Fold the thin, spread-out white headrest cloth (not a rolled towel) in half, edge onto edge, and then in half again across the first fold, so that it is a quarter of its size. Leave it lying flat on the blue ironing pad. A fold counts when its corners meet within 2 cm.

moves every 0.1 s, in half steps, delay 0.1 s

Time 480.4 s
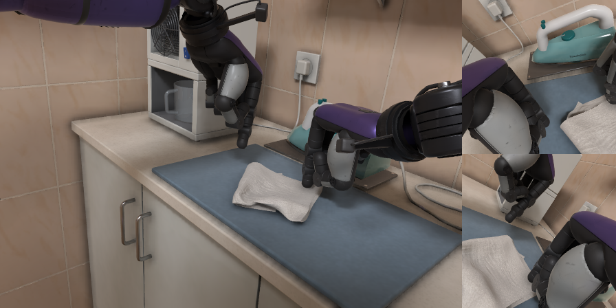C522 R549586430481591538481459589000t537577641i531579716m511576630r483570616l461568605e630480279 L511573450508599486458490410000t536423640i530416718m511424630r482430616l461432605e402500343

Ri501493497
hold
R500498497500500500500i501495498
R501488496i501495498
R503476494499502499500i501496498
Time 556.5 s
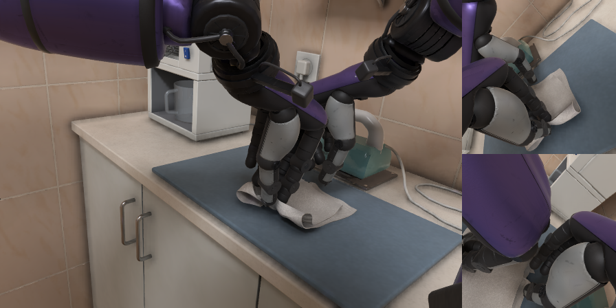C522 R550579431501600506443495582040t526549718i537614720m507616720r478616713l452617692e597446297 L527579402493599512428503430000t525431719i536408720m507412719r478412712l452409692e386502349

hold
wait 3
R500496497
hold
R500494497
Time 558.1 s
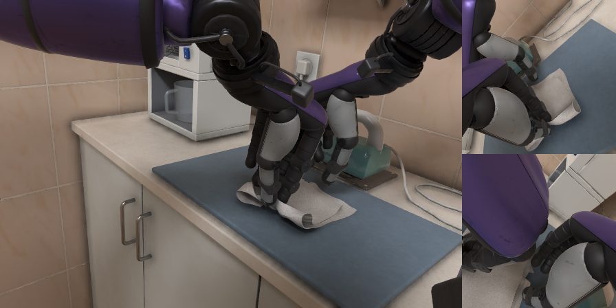C522 R550578431501600506443495582046t526546718i537618719m507618719r478619713l452622691e598445296 L527579402493599512428503430000t525431719i536408720m507412719r478412712l452409692e386502349

hold
R500496497
hold
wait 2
R499504501499500499500t500496500i500504500m500504500r500504500l500504500e493534533
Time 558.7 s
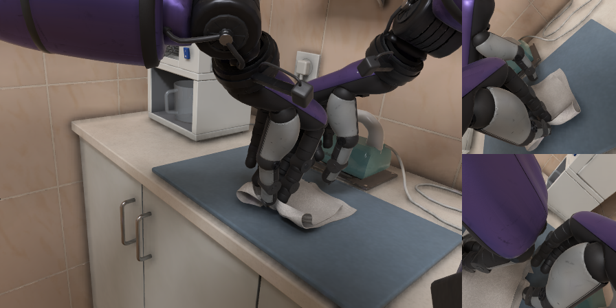C522 R550578431501600506443496582046t526546718i537618719m507618719r478619713l452622691e598445296 L527579402493599512428503430000t525431719i536408720m507412719r478412712l452409692e386502349

R496512504e494542538
R497520503499500499500e494544538
R499524499e493540535
R499516496l500501500
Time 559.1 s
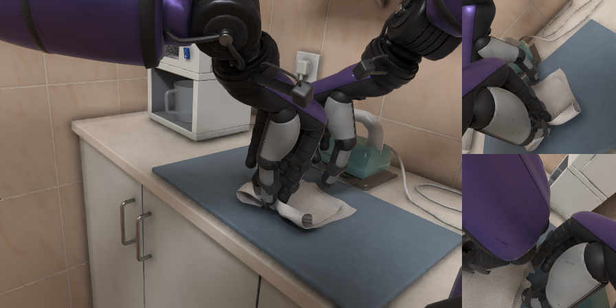C522 R550581431502600505443497582053t526542718i537622719m507622719r478623713l452626691e597447298 L527579402493599512428503430000t525431719i536408720m507412719r478412712l452409692e386502349

R499506496
R499502496
hold
hold
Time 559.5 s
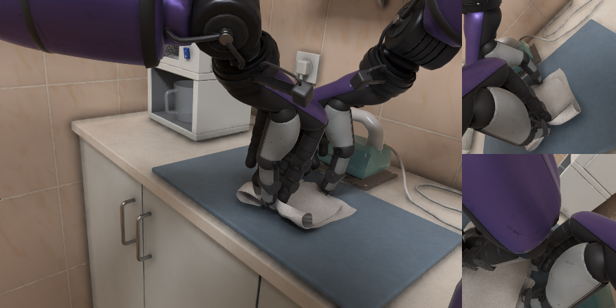C522 R549583431502600505443497582054t526542718i537622719m507622719r478623713l452627691e598449299 L527579402493599512428503430000t525431719i536408720m507412719r478412712l452409692e386502349

hold
hold
R499500499
R500504500
R500504497
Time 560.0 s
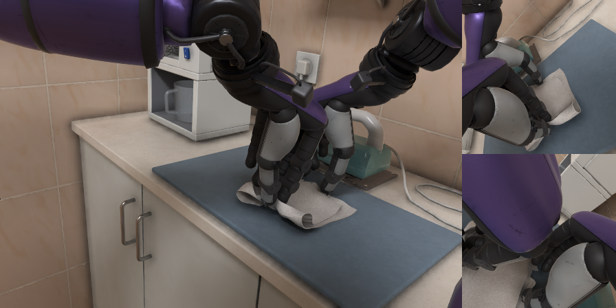C522 R549584431502600505443497582054t526542718i537622719m507622719r478623713l452627691e598449299 L527579402493599512428503430000t525431719i536408720m507412719r478412712l452409692e386502349

R500504497
R500504497i500501501
R500506497t501500500
R500508497i500502501
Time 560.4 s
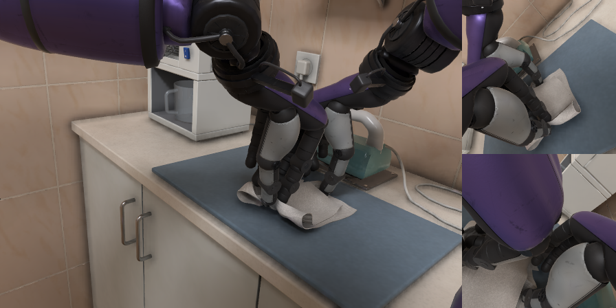C522 R549584431502600505443497582053t526542717i537621719m507622719r478623713l452627691e598449299 L527579401493599512428503430000t525431719i536408720m507412719r478412712l452409692e386502349

hold
hold
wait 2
R500508497t501508500i500492500m500491500r500491500l500492500
R497508500499500499500t501511500i500488500m500488500r500488500l500488500
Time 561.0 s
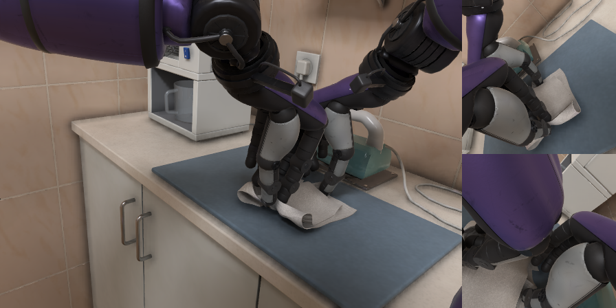C522 R549584432502600505443497582053t526542717i537621719m507622719r478623713l452627691e598450299 L527579401493599512428503430000t525431719i536408720m507412719r478412712l452409692e386502349

R497508503t500512500i500487500m500487500r500487500l500488500
R497508500t500510500i500501499m500494499r500494500l500494500
R499510499t500503500m500495500r500495500l500495500
R499510499t500503500l500496500 L500498497
